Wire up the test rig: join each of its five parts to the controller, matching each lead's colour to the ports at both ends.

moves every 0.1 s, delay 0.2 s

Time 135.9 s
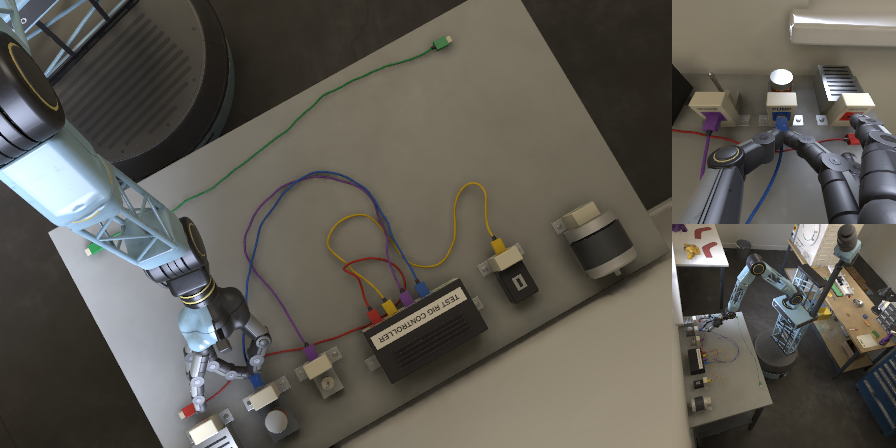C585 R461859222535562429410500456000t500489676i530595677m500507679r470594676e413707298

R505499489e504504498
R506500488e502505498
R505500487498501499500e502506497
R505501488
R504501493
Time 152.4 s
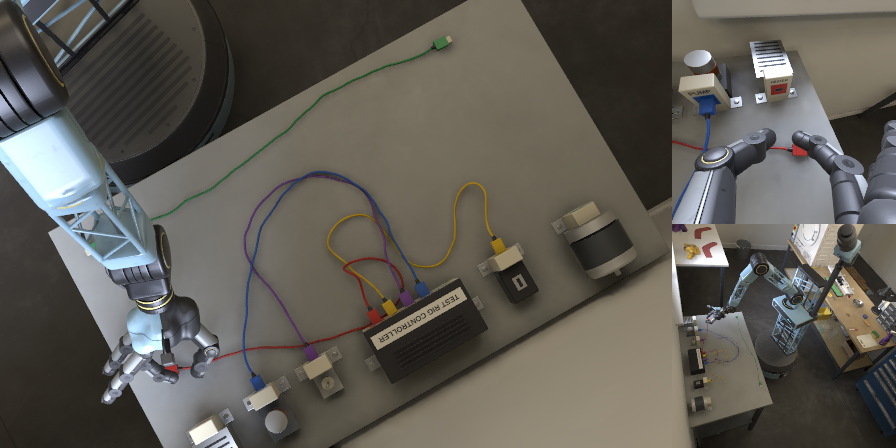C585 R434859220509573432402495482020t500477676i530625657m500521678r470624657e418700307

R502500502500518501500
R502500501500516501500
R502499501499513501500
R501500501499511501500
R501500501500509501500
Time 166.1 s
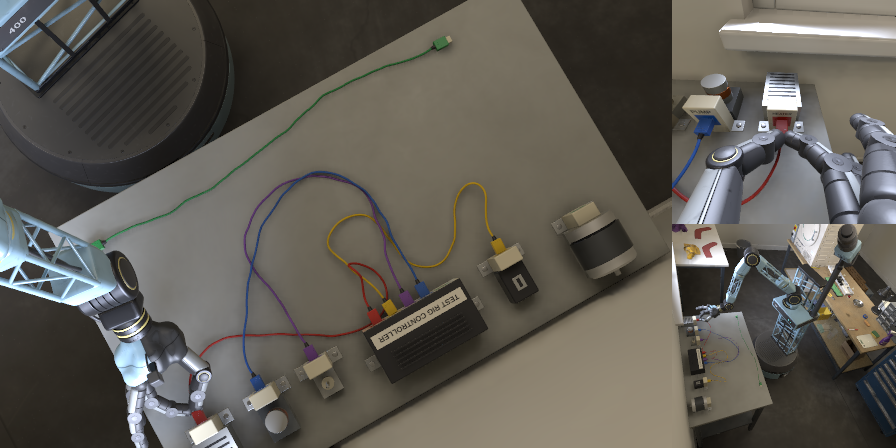C585 R437859206537557427411500454000t500489674i530594676m500508677r470594676e384710286

R498502502
R498501502
hold
R498500501500501500500
hold
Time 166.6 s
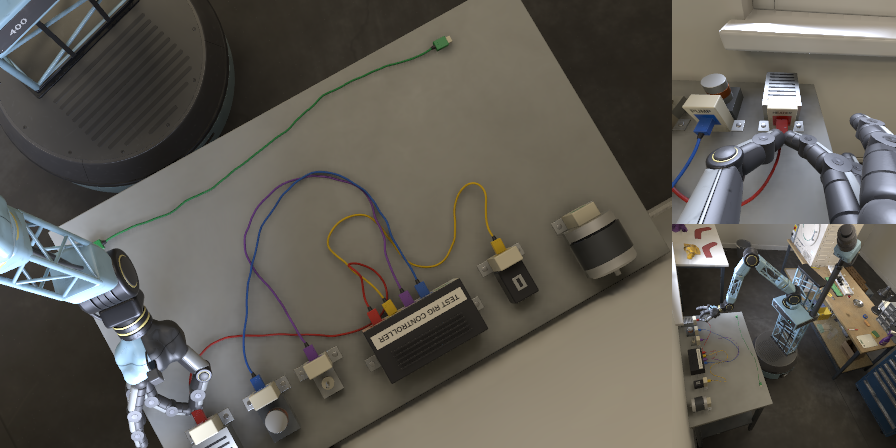C585 R437859207537556426411500455000t500489675i530594676m500508677r470594676e385710286

hold
R500500498
R502499495
R504499493
R505499491
R505499489
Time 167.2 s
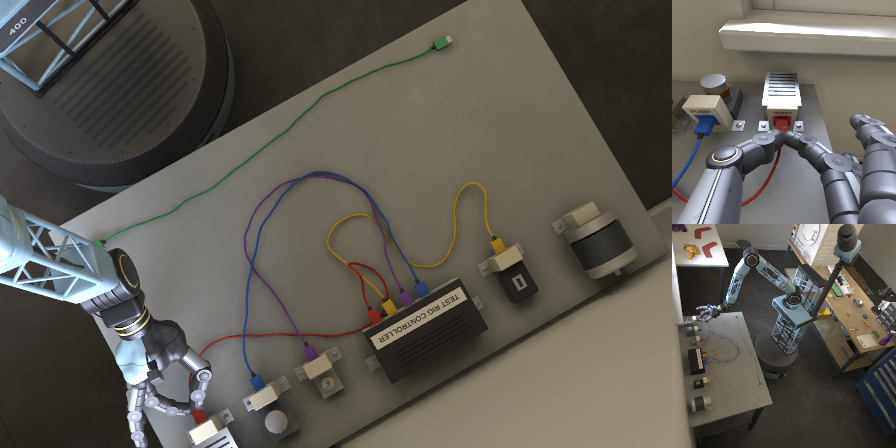C585 R437859207537557426411500455000t500489675i530594676m500508677r470594676e386710286

hold
R503500492
R501501496
R499501499
R498501502
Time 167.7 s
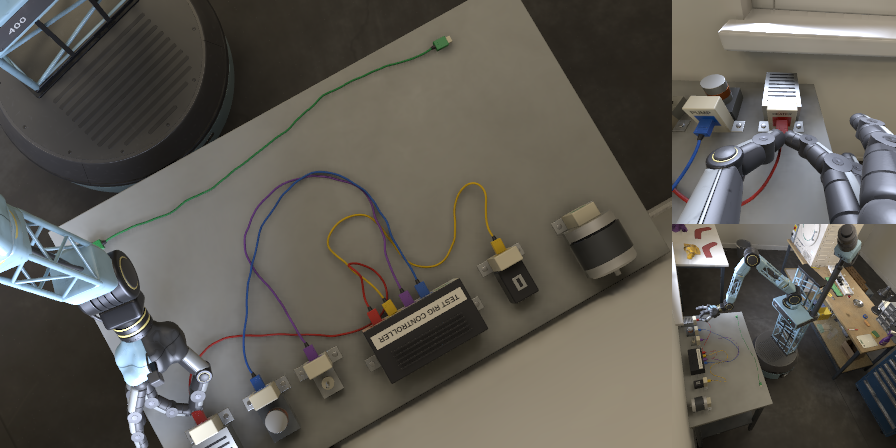C585 R437859206537557427411500455000t500489674i530594676m500508677r470594676e385710286

hold
hold
hold
R500501500t500526486i500503499m500461474r500503499
R501501498t500511494i500513493m500480488r500514493
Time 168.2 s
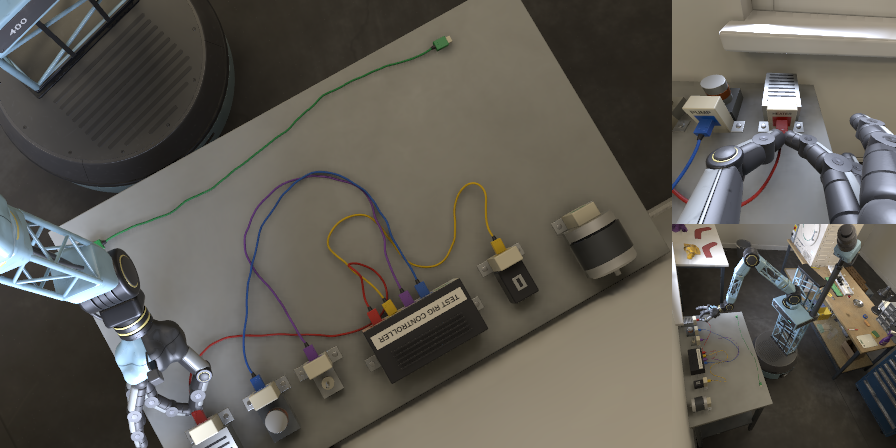C585 R437859207537556426411500455000t500489675i530594676m500508677r470594676e386710286

R501500499t500494500i500524486m500503498r500522487
R500500500t500488502i500521487m500512501r500519488
R498499503t500487502i500515489m500514502r500516489
R496496506t500487502i500509492m500510502r500511492
R494492510501501500500t500495501i500506495r500507494
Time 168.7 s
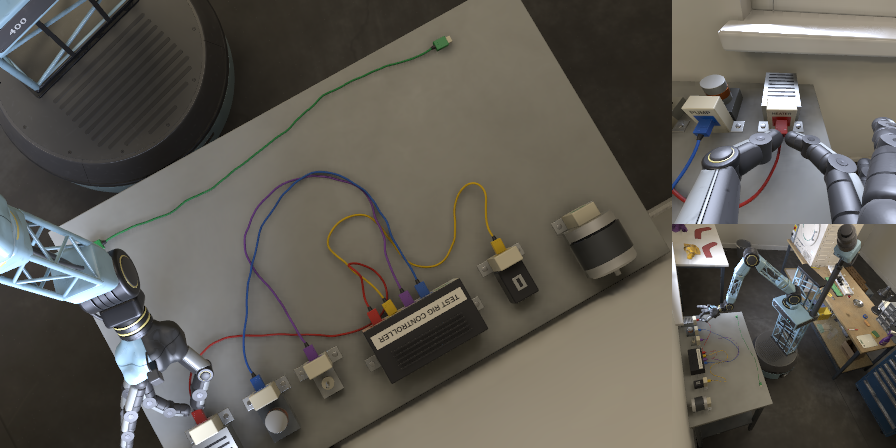C585 R436859207537556426410500456013t500481675i530619662m500517677r470618662e385710286

R493488514501503500500t500499500
R490487520502506501500
R489489524504509502500t500501500
R487492526506512503500t500501500
R487495528508515504500
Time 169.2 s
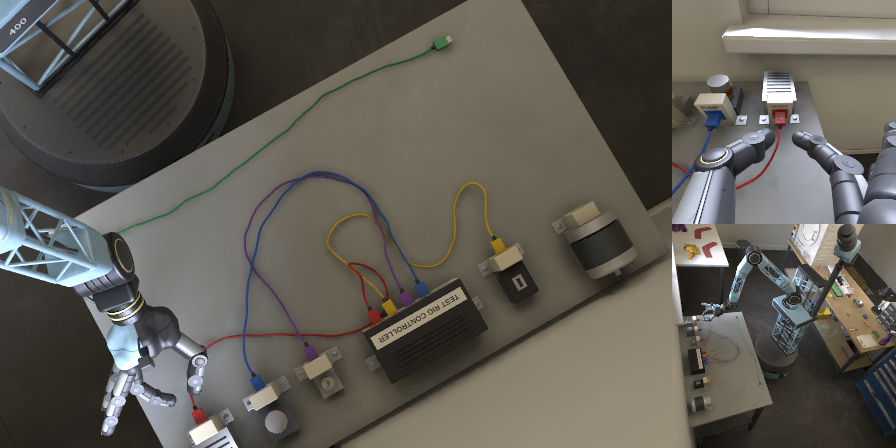C585 R433854214532558425408500461022t500476676i530625657m500521678r470625657e386705290

R486498529509517504500
R487499529509518503500m500499500
R486500530509519503500
R485500531508519502500
R484500533507519502500
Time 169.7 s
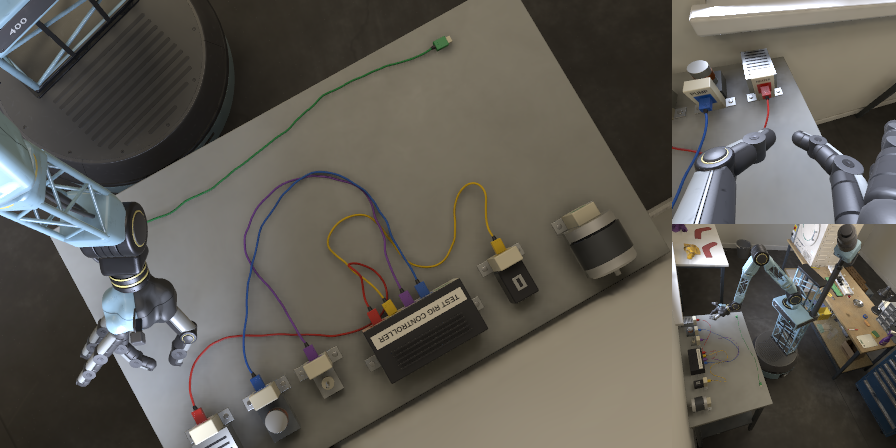C585 R424853229507570429401499489020t500477676i530625657m500521678r470625657e399693304

R482500533506520502500
R483501535505520501500
R483501536504521501500
R481501537503521501500
R480501538502521501500
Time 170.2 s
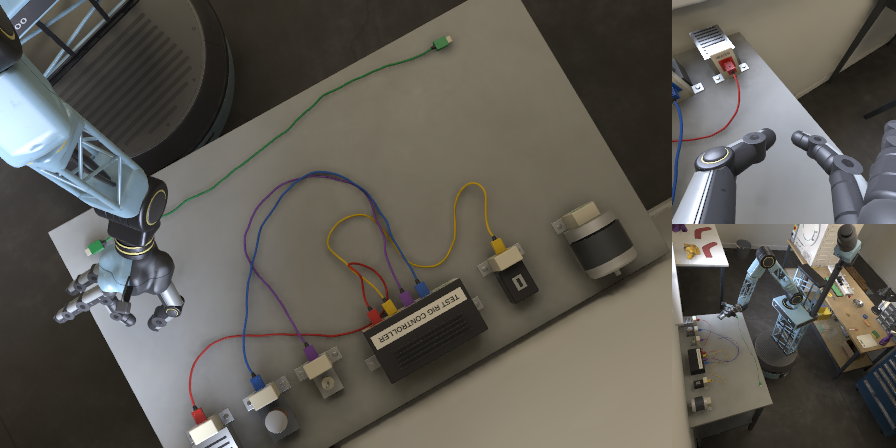C585 R417853245486576437402498519020t500477676i530625657m500520678r470625657e407689313

R479502540501520502500
R478502540500520502500
R479503541499520503500
R479503541499520503500
R482505535499518503500
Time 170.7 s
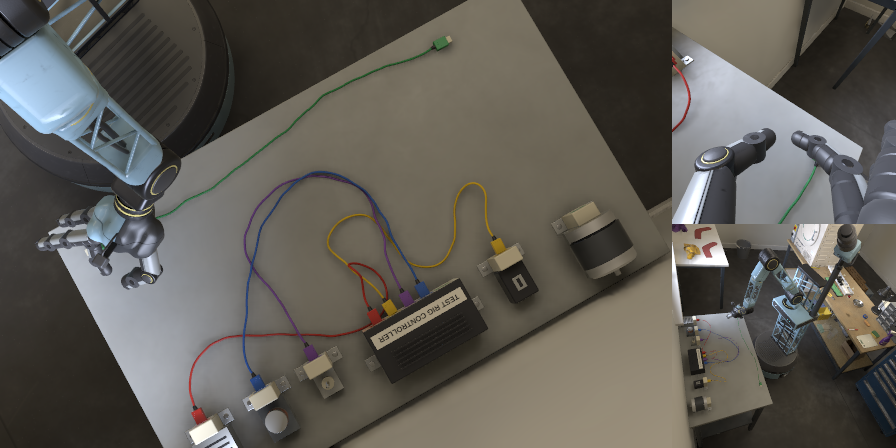C585 R406853264465577446414496551020t500477676i530625657m500520678r470625657e414687320

R486507527499516503500
R491511516500513502500
R496513507501511501500
R499511501502508500500
R500507500
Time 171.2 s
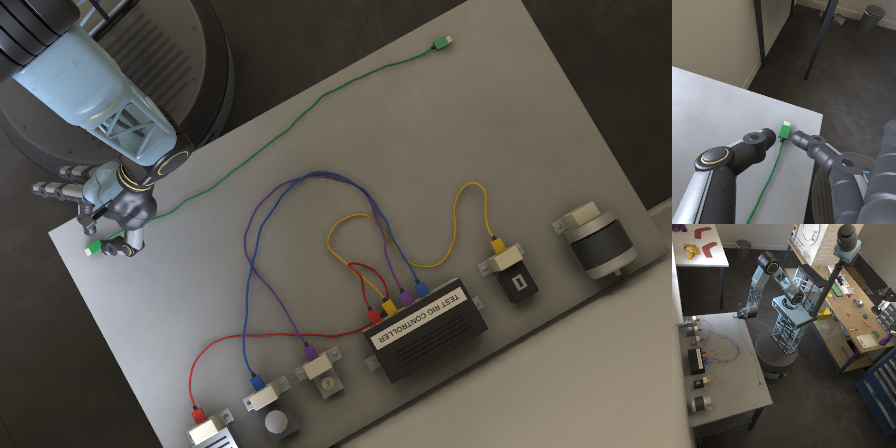C585 R398857279448574458432494574020t500477676i530625657m500520678r470625657e421691319

R500503500500502500500
R500502500500501500500
hold
hold
hold
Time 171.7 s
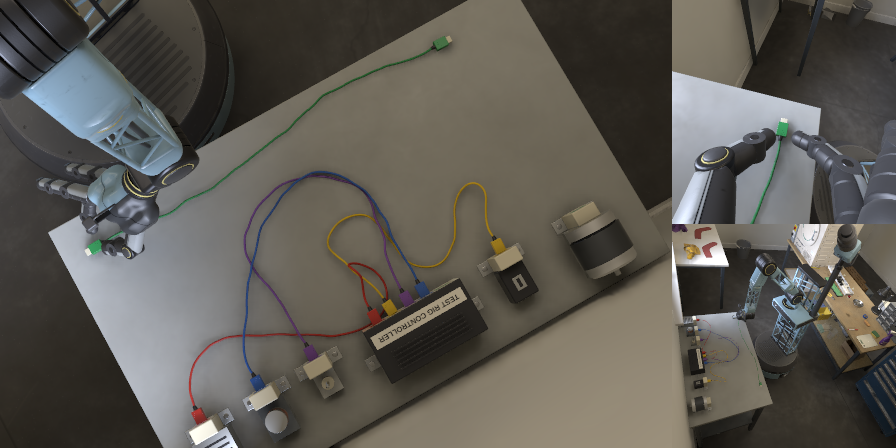C585 R398859278446575461436494577020t500477676i530625657m500520678r470625657e422693318

R500501500
R500502500500501500500
R499503499500503500500
R499505499500505500500
R499508498500506500500
R500510497500506499500
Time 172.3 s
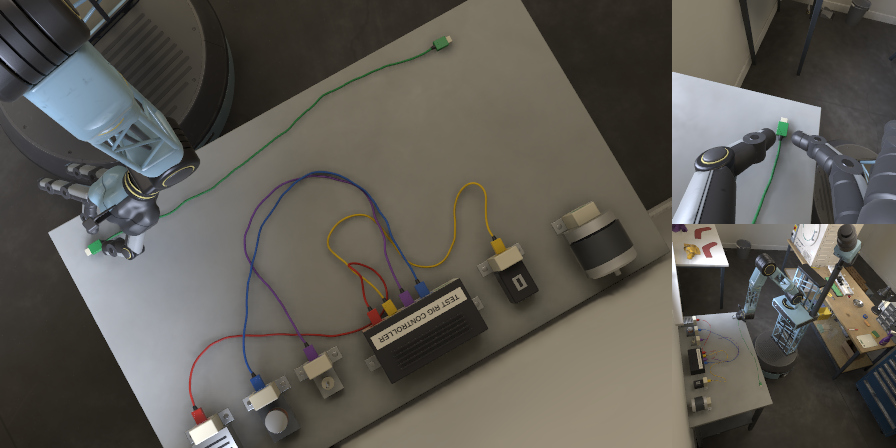C585 R398860278445575462437494578020t500477676i530625657m500520678r470625657e422694317

R500512498500504500500
R499513499500502500500
R500510500
R500506500
R500502500
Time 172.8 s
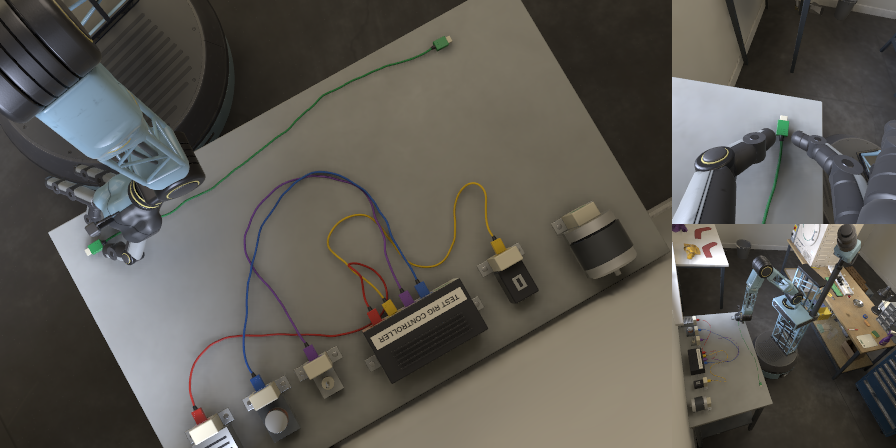C585 R398866278443575466444494582020t500477676i530625657m500520678r470625657e424700312

hold
hold
Rt500504500m500497500
R500500500t500505500m500495500
Rt500505500m500495500
Rt500505500m500495500
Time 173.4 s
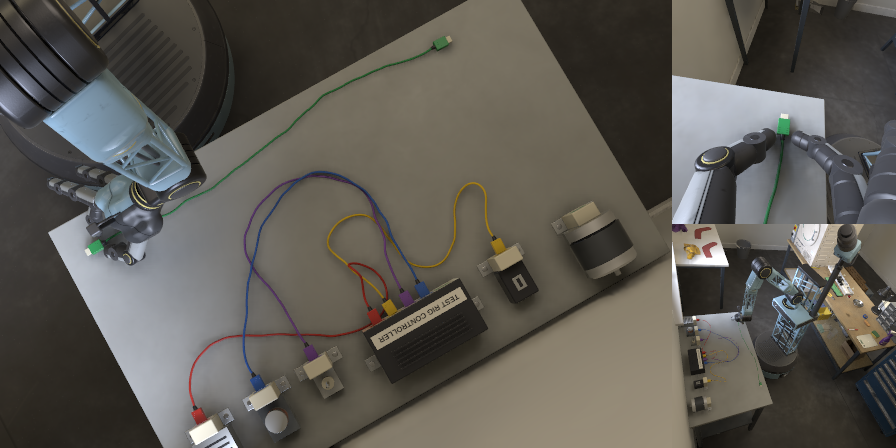C585 R398867277443575466444494582017t500478676i530625657m500519678r470625657e425700312

Rt500505500m500495500
R500501500t500505500m500495500
Rt500505498i500499501m500492497r500499501
Ri500497503r500496503
Rt500506498i500496503m500492497r500495505
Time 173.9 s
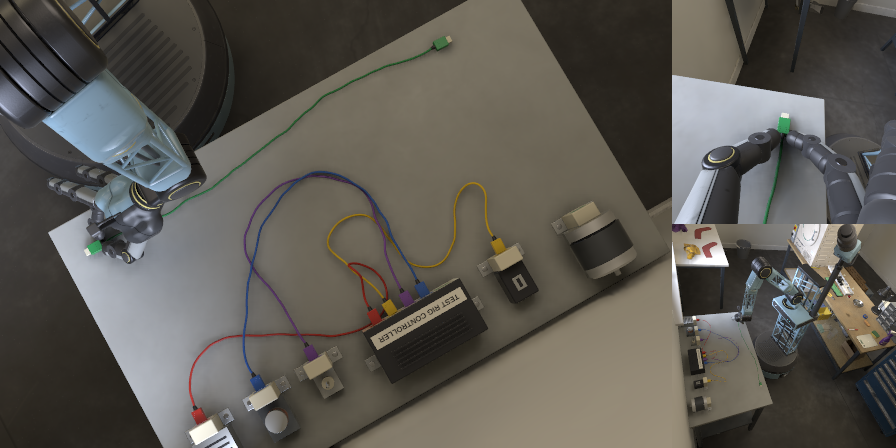C585 R398867277443575466444494582004t500485676i530625657m500512678r470625657e425700312

Rm500493498r500494505
Rt500506498i500496503m500493497r500493506
Rt500506498i500492506m500491496r500494505
Rt500507498m500490496r500494504
Rt500508497i500492506m500489495
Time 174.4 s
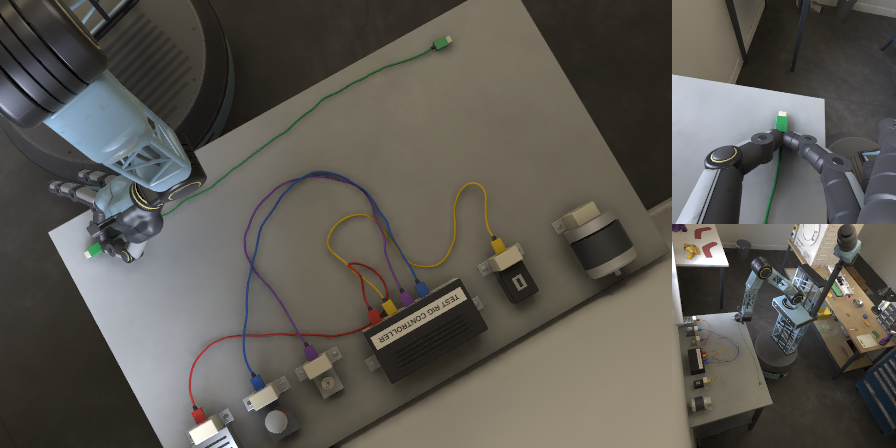C585 R398867278443575466444494582000t500488675i530620661m500508677r470618662e425700312

Ri500492505m500488495r500496502
Rt500509496i500493505m500486494r500493504
Rt500510496i500493504m500485493r500492505
Rt500511495i500494503m500484492r500493504
R499498500t500512495m500483492r500494504
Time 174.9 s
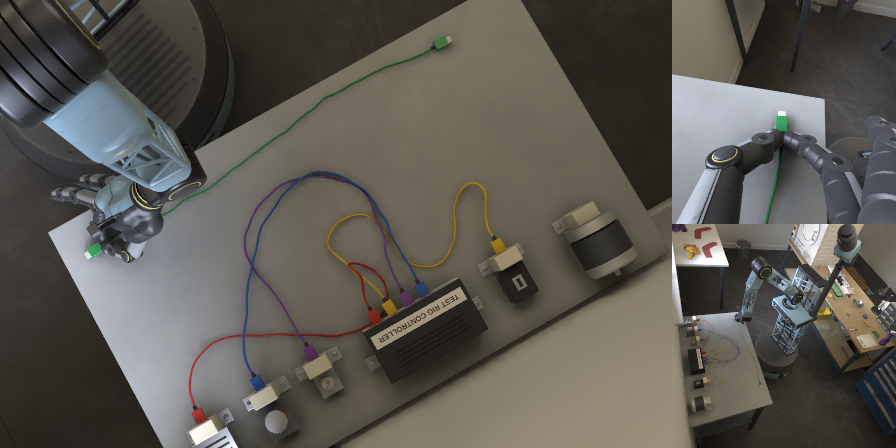C585 R398867278443575466444494582000t500488675i530607670m500507677r470608669e425700312

R499495500i500496502m500482491r500494503
R499492501500498500500t500513494i500496502m500480490r500495503
R500488501500496500500t500514494i500495503r500495502
R501482501500493500500i500495502r500496502
R506478501500491499500
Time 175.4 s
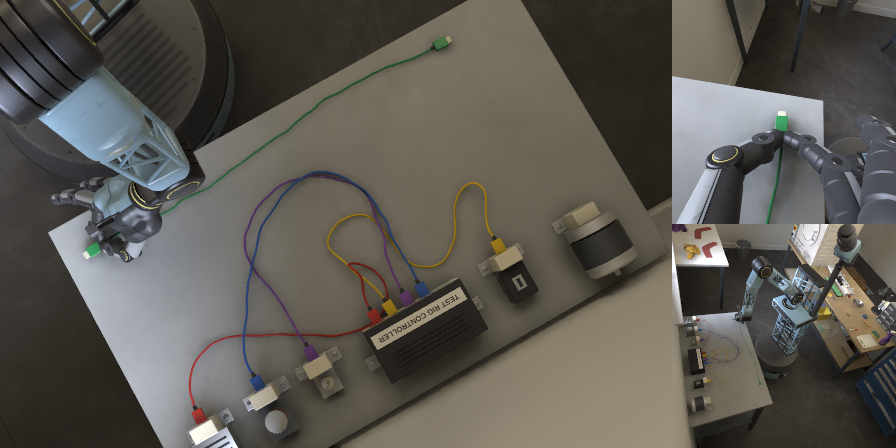C585 R398865278443575465442494581000t500488675i530600674m500507677r470599674e423697314

R515477501500489499500i500498501r500498501
R529479501500488499500i500499501m500479489
R541480501500487499500
R549481502501486498500
R553482501501486498500
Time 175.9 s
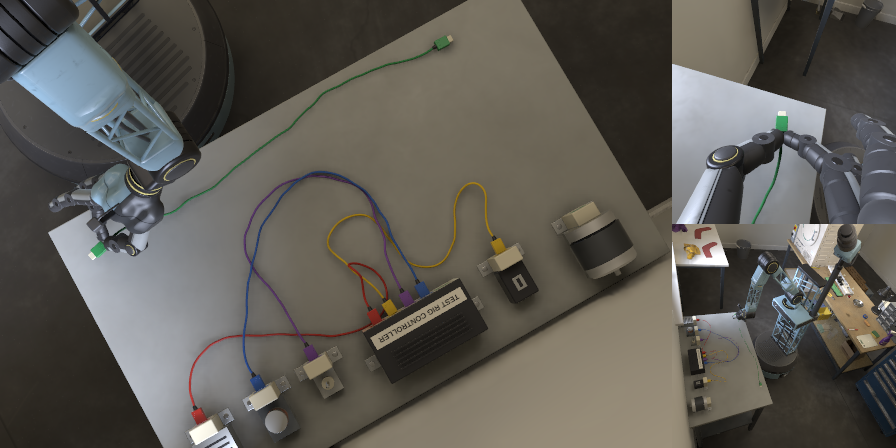C585 R406854278451576456429495570000t500489675i530595676m500508677r470595676e420687324

R555485501501486499500
R557488501501485499500
R557490501500485499500t500515493m500477488
R558491501499485499500t500519491m500472485
R557494501499484499500t500522489m500468481
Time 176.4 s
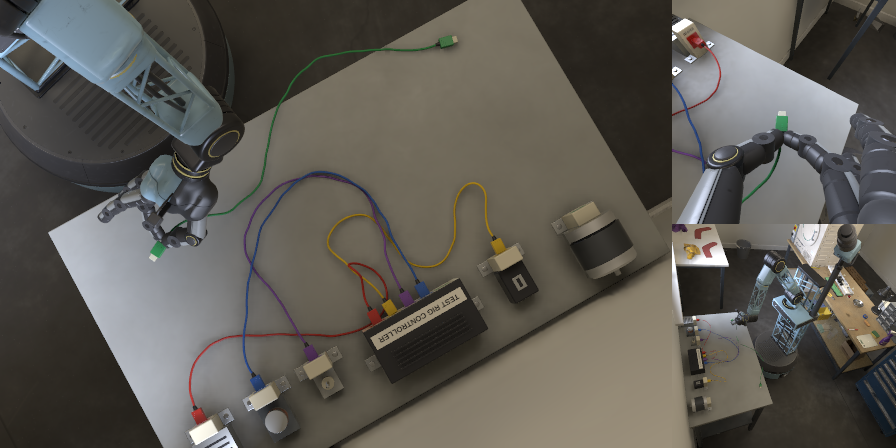C585 R434847278465578447413495550000t500489675i530595676m500508677r470595676e422684332

R558496502499484499500t500521489i500499500m500469482r500498501
R557497501499484499500t500522489m500468481
R558499501498484499500t500525486m500464477r500499500
R558500501498483499500i500501499m500463476r500501500
R558500501498483499500t500526485i500503499m500462475r500502499
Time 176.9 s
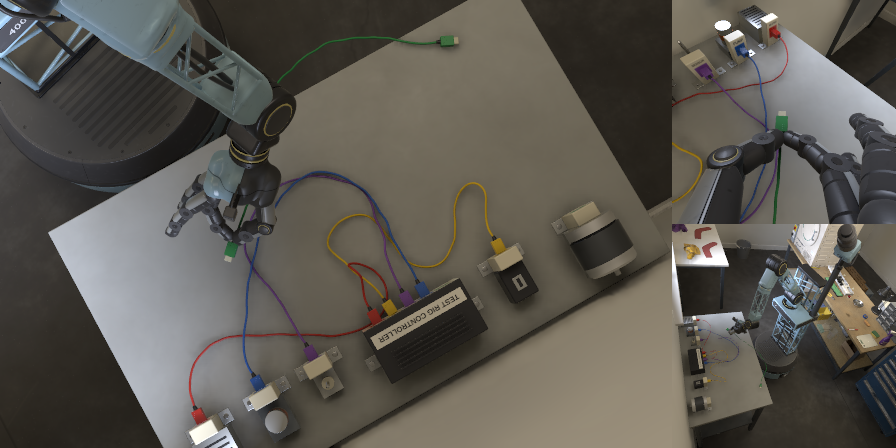C585 R460844278479577440404496528000t500489675i530594677m500507677r470594677e428685335

R557500501498483499500t500527485m500461474r500503499
R557500500498483498500m500460473
R557501500499482498500t500528484m500460472
R557501500499482498500t500529483m500459471
R558501500500482498500
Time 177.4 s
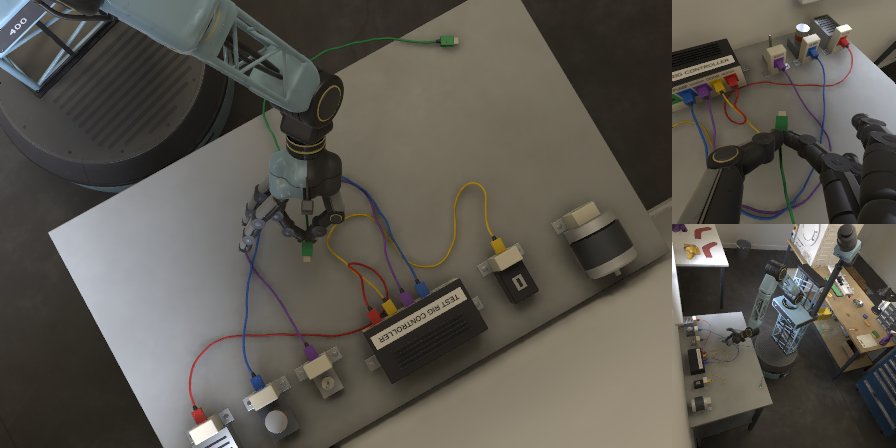C585 R493844278500575434400498497000t500489675i530597675m500507677r470597676e437691336

R558502500500482499500t500530482i500499500m500457469r500499500
R555504498500482499500
R552507496500483498500r500498501
R544511493500486498500
R533516491501490499500
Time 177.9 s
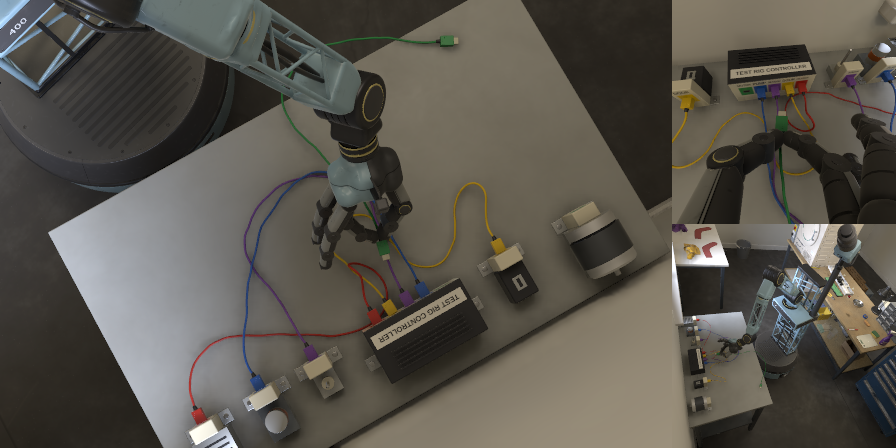C585 R522846278521575437406498467000t500489675i530595676m500507677r470596676e444699334

R521520489500494499500i500499501
R512523487500497499500
R505522488
R502516491
R501508496t500526485i500498501m500462475r500498501
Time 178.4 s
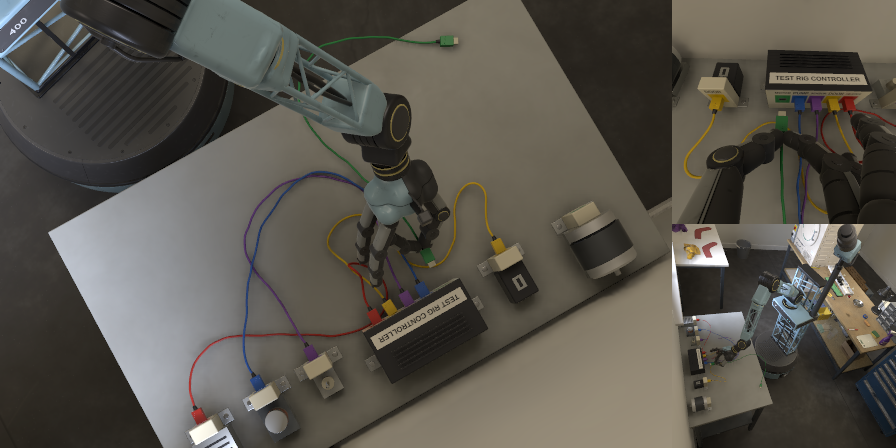C585 R535855273529575441411499455000t500489675i530595676m500507677r470595676e450709329

R500503498t500521489i500495502m500469482r500495502
Rt500516492i500495502m500477487
Rt500514493i500498501m500479489
Ri500501499r500501499
hold
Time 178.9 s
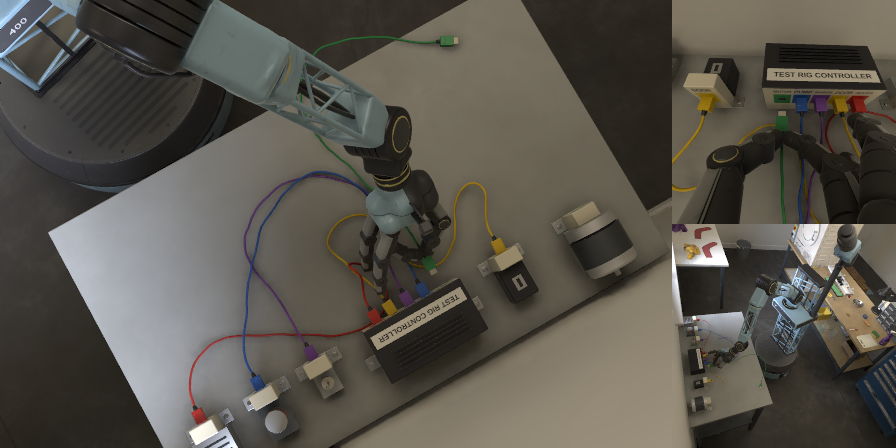C585 R536858271530575441411500455000t500489675i530590678m500507677r470591678e450711327

Ri500503499r500503499
R500500500
R501500497500499500500
R502501494
R503501492500498500500
R504501492500498500500
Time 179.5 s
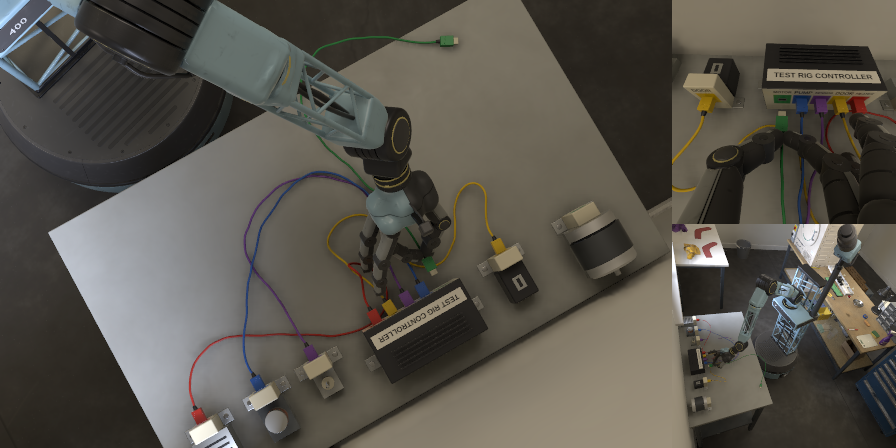C585 R536858270530575441411500454000t500488675i530594677m500507677r470594677e450711327

R504500492500498500500
R503500493
R503499495
R503499496
R502499496
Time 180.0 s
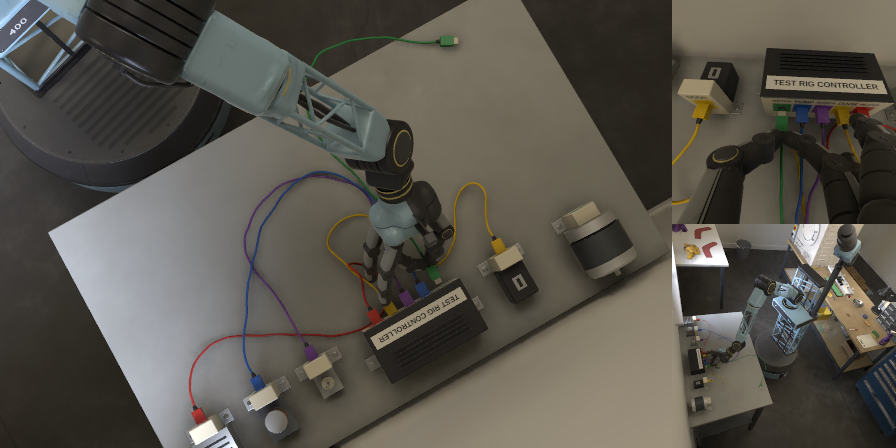C585 R538859267531575442412500452000t500488675i530594677m500507677r470594677e450713325

R502500495
R501500496497500498500
R501501497494500496500i500501499r500501499
R501502497491500495500t500517492m500474486
R502502496490500495500t500520490m500470483
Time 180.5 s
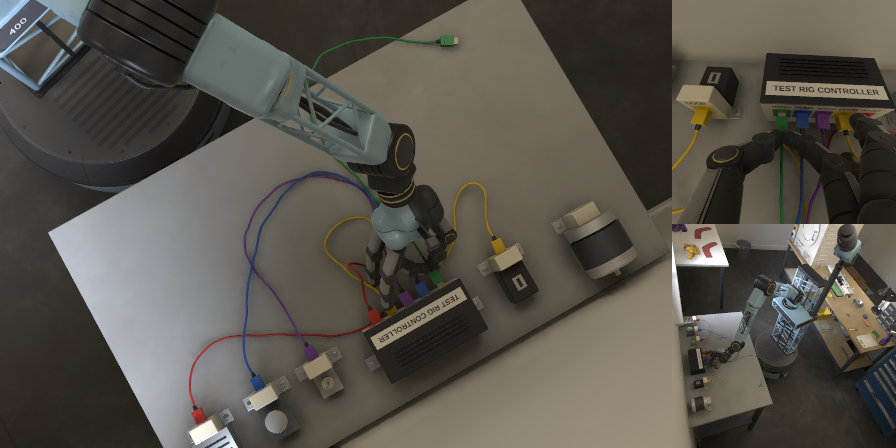C585 R539859265533573440412500452000t500489675i530594677m500507677r470594677e451713325

R502503494490500495500t500523488m500466479
R503502493491500494500t500526485m500462475
R504501491494500496500t500529483m500458471
R505500489t500530482m500456469
R506499487
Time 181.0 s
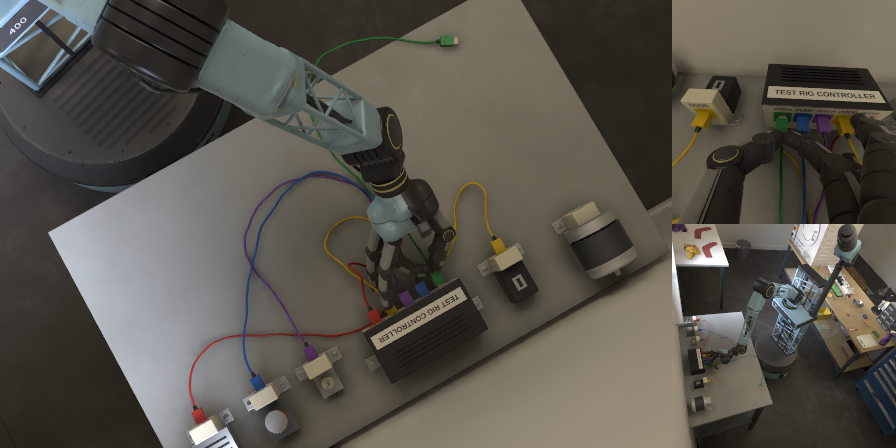C585 R539859265539561430413500452000t500489675i530595676m500508677r470594676e453718324

R505500488
R505501487
hold
R504501491
R502500496
R500500499
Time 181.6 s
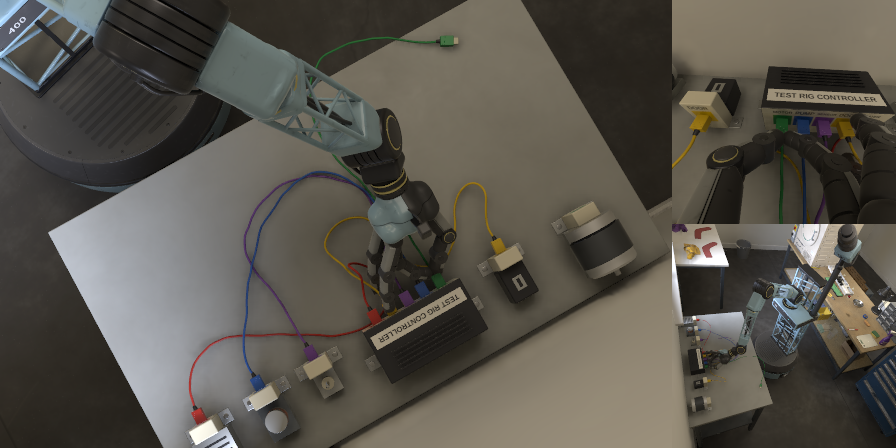C585 R540859264539560430413500451000t500489675i530595676m500508677r470594676e454719324

R498500502
hold
hold
hold
R499500499t500527485i500503499m500460473r500503499
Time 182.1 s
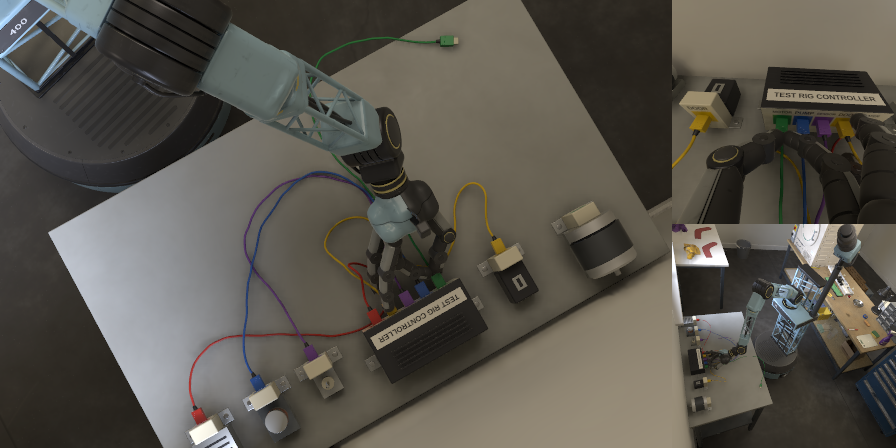C585 R540859264539560430412500452000t500489675i530595676m500508678r470594676e454718324

R500500498t500512493i500514493m500479487r500514493
Rt500495499i500517491m500503498r500519489
R499499500t500488501i500520487m500513501r500521487
R498497503t500487501i500516489m500514501r500521484
R496496507i500513490m500510502r500519484
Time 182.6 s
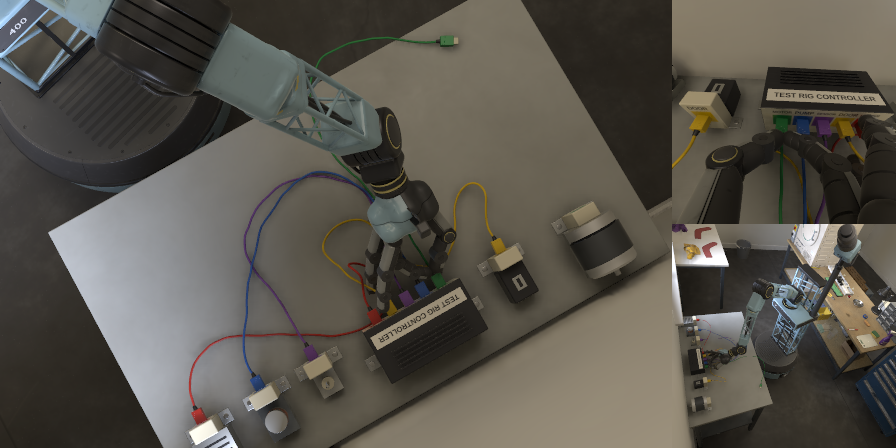C585 R540860264539560430412500452000t500488675i530606671m500508677r470605671e454719324

R496494513500499500500t500496501r500515487
R497492518500497501500r500509491
R498492527502493502500t500501500
R499493536503489503500
R499495544504486504500r500501500
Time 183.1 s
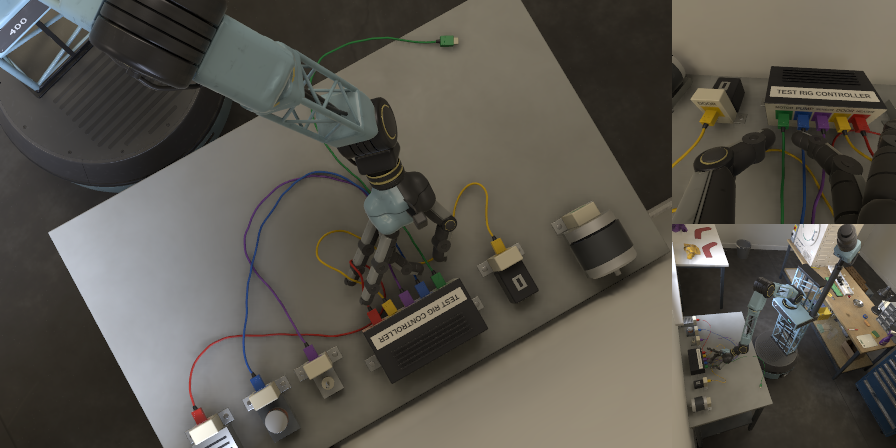C585 R538857269540560430413500450021t500476676i530624657m500521678r470630652e453715325

R500496550505483505500r500499501
R501497553505482506500r500498502
R501497554504481506500r500497503
R502499557503481505500r500497503
R502499557502481504500
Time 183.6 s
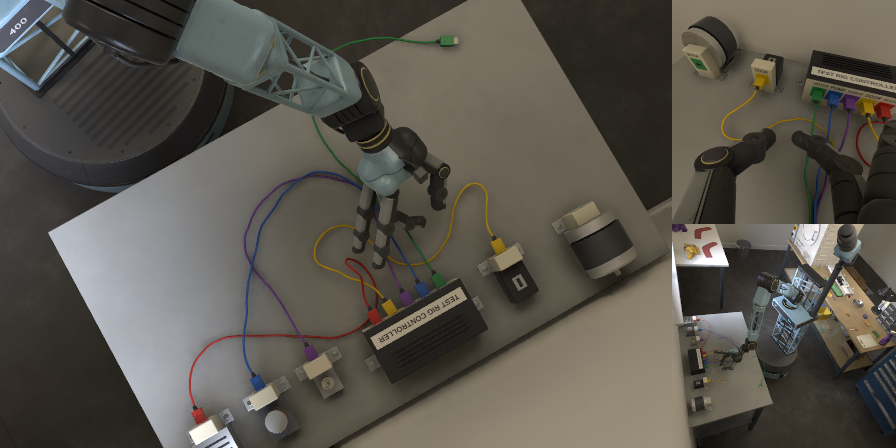C585 R539855294552568448431498428020t500477676i530624657m500521678r470628654e447705330

R502500557502482503500
R502500556501482502500
R502500557500482501500
R502500557500483501500
R502500557500484500500
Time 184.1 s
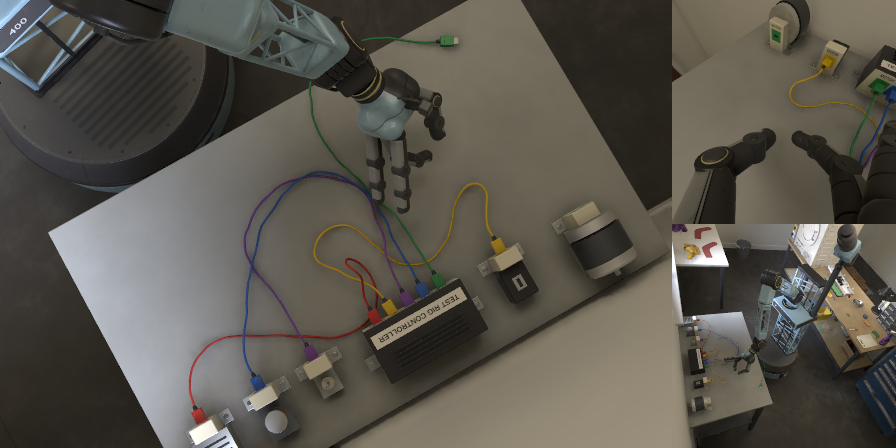C585 R540854323561572468457496410020t500477676i530624657m500521678r470625657e446701334

R502500557500484500500
R501500556499484500500
R502500553499485499500
R502503546500487499500
R502505537500488499500
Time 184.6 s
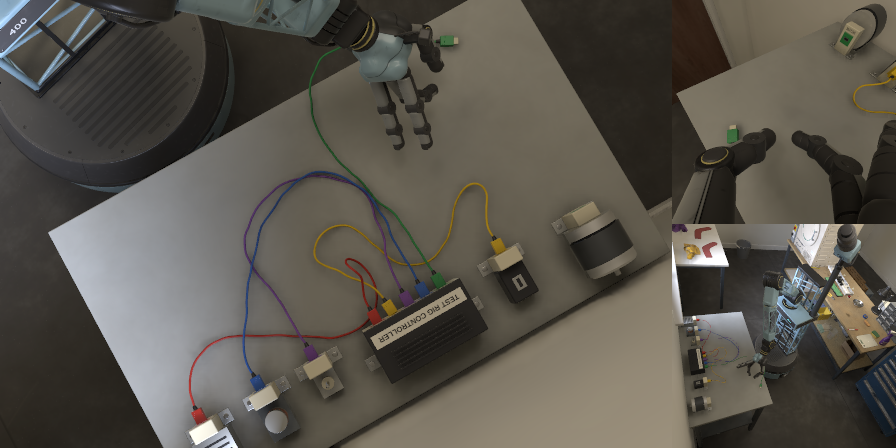C585 R541854352568572485484494402020t500477676i530624657m500521678r470625657e449701338

R501508523500490500500
R500510512500491500500
R500511503500494500500
R501508500500496500500
R501504500
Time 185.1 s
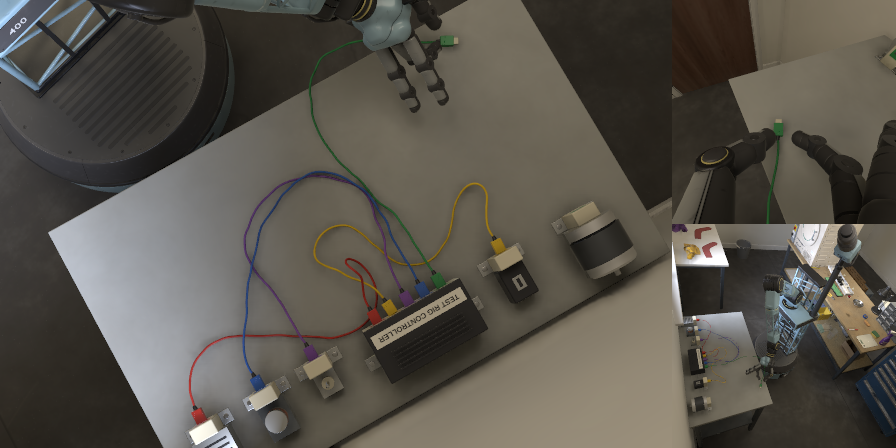C585 R542857366570571496500494400020t500477676i530624657m500521678r470625657e451704337

R500502500501499501500
hold
R499500500500499500500
hold
hold
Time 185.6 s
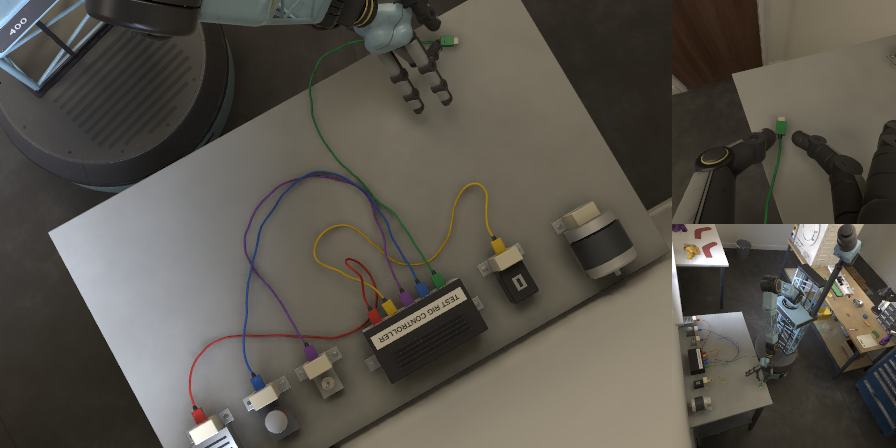C585 R542860366569572499504494400020t500477676i530624657m500521678r470625657e452707334

hold
R501501500
R502502500
R503505500500499500500
R503507501500498500500
R503510500
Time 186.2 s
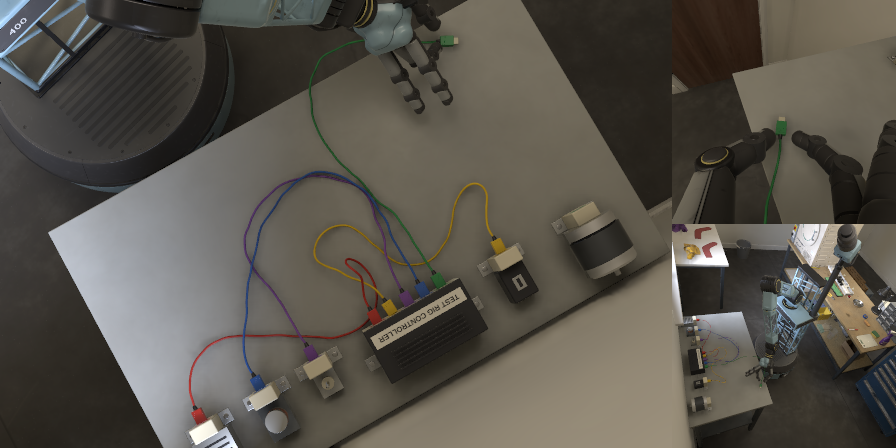C585 R543860366570572499505494400020t500477676i530624657m500521678r470625657e452708334

R503512500500499500500
R502512500500499500500
R501510500
R500507500
R500505500
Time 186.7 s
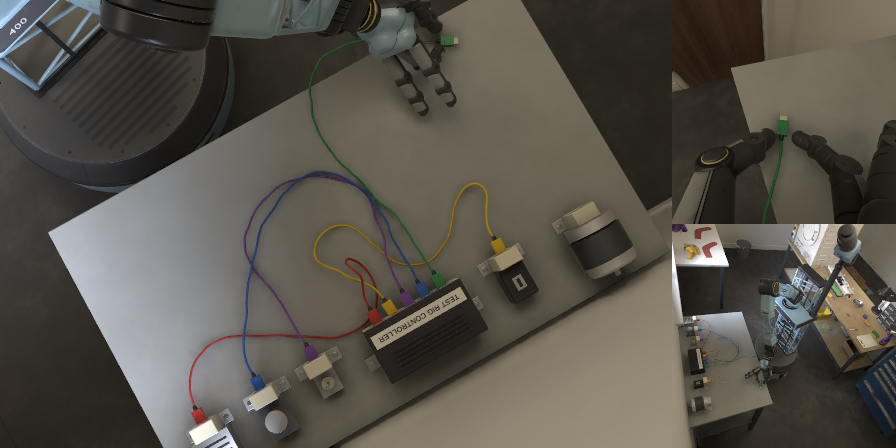C585 R544865366570572501507494400020t500477676i530624657m500521678r470625657e455712332

hold
hold
R500501500t500502501m500496500
R500500500t500504501m500494500
hold
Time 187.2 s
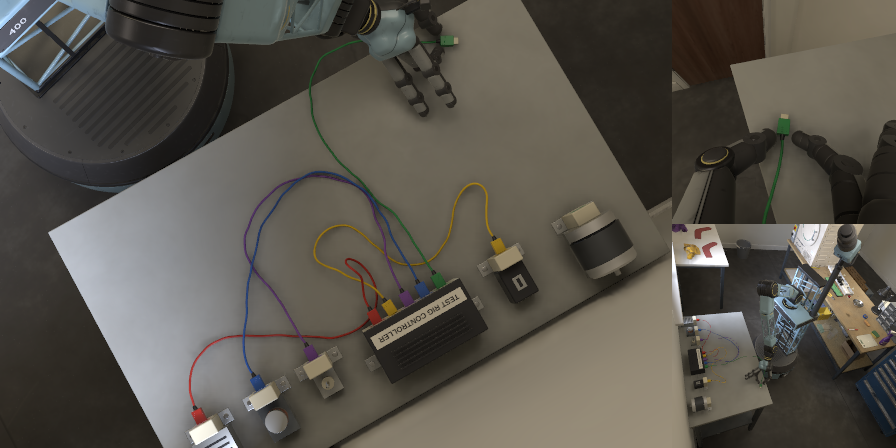C585 R544867367570572501508494400019t500478676i530624657m500520678r470625657e455714331

R500501499t500505500m500494500
Rt500506500m500494500
R500502499t500506500m500494500
Rt500506499m500494499
Rt500506499
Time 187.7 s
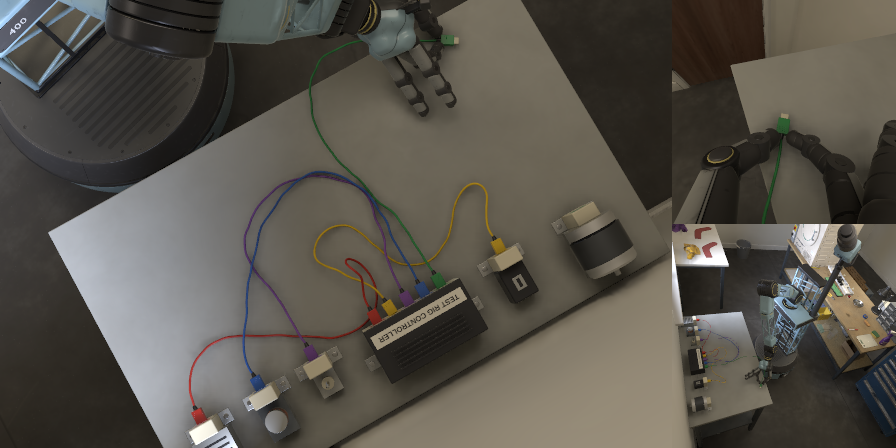C585 R544867367570572501508494400004t500484676i530624657m500511679r470625657e455714331

Rt500506500m500494500
Rt500506500
Rt500506500m500495500
Rt500507499
Rt500509496m500487494r500499501
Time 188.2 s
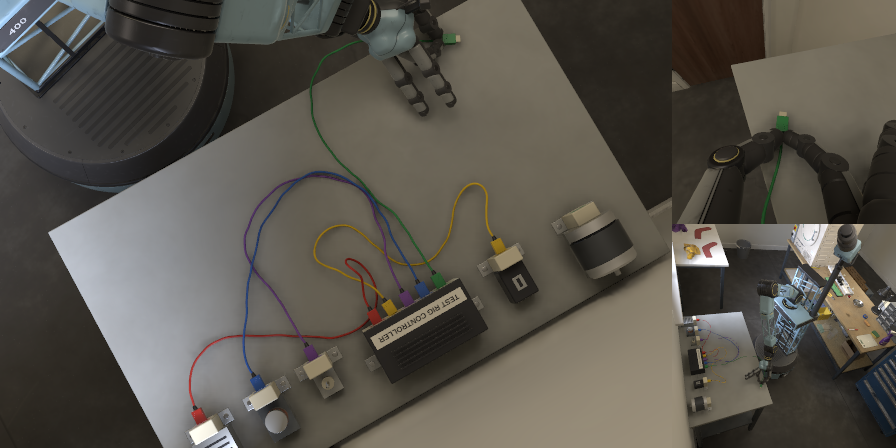C585 R544867367570572501508494400000t500488677i530624657m500508680r470625657e455714331

Rt500521489i500497503m500468482r500496503
Rt500531481i500493506m500454467r500492506
Rt500534479i500490508m500450463r500493506
Rr500492506
Ri500492506r500492506
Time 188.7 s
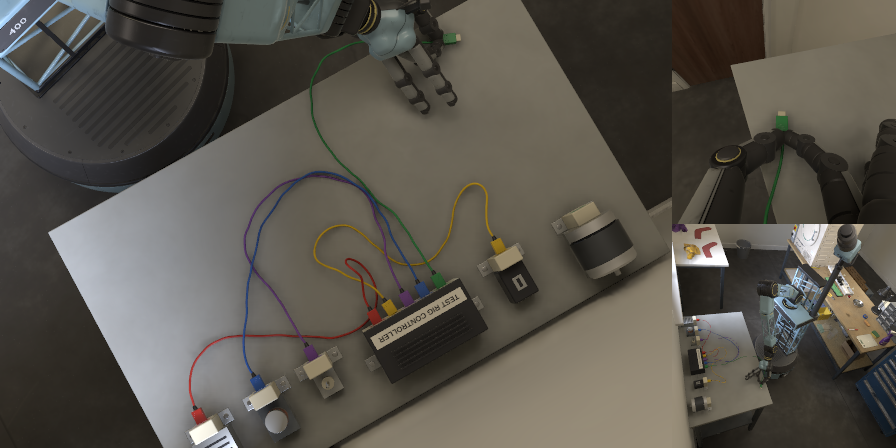C585 R544867367570572501508494400000t500490677i530618663m500507680r470618662e455714331

Ri500492505r500492506
Ri500492505r500492505
Ri500492505r500492505
Ri500492505r500492505
Rr500492505
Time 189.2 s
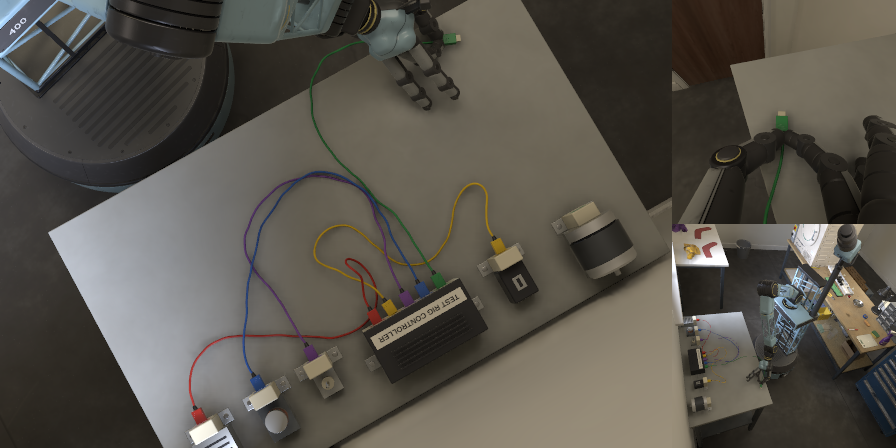C585 R544867366570572501507494400000t500490677i530606671m500507680r470610668e456714331

R500501500
R500499500
R500496501
R500492501501502500500
R500487501501504500500r500495503
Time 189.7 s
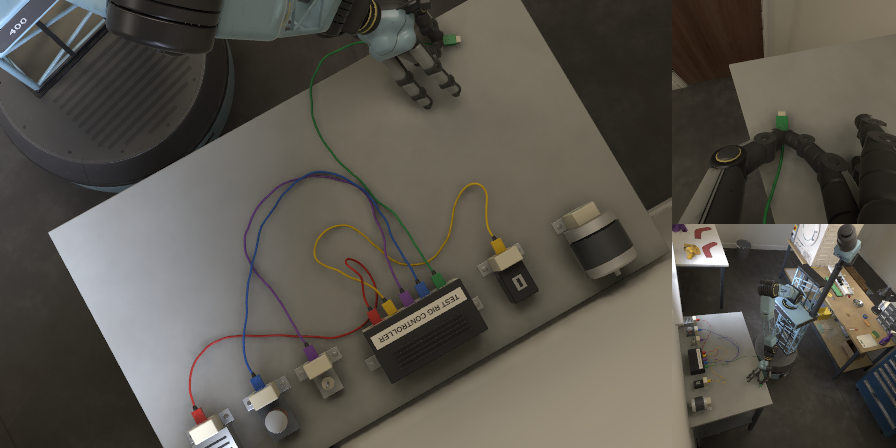C585 R544866366570572500507493401000t500490677i530600675m500507680r470605671e455713332

R501481500501506500500t500529483i500499500m500455470r500495502
R504478497501509500500t500524487i500498501m500462477r500495502
R509479491501511500500t500525487m500461476
R517484482501514499500t500528484i500498501m500457471r500496502
R525490472501517499500t500531482i500499500m500453467
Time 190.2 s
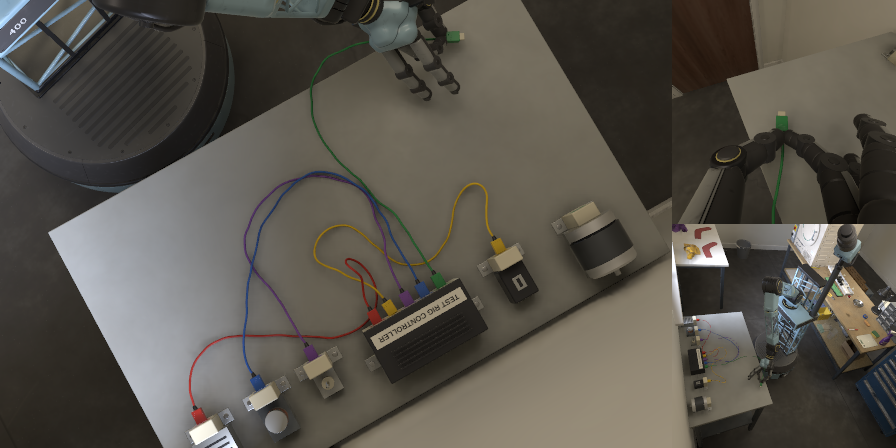C585 R546858365569572493495495400000t500490677i530598675m500507680r470598675e453705339

R530494465501519499500t500530482m500454468r500497501
R533496463500519499500t500531482i500499500m500453467
R534497463500520499500t500533479i500498501m500450462
R534498463500521499500
R533499464500521498500i500498501m500450463
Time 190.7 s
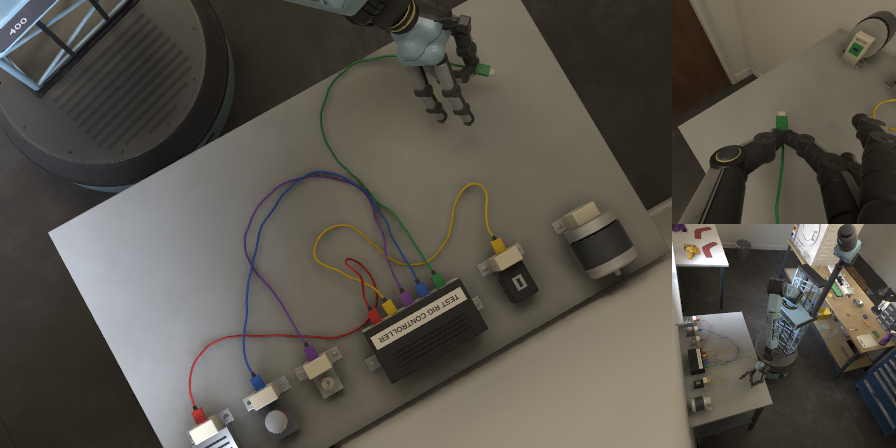C585 R560855348565571473464497407000t500490677i530596676m500507680r470594677e458706348

R532500464500520498500i500499500
R532501464500520499500
R533502465500520500500
R532503466500521500500
R531505466500521500500
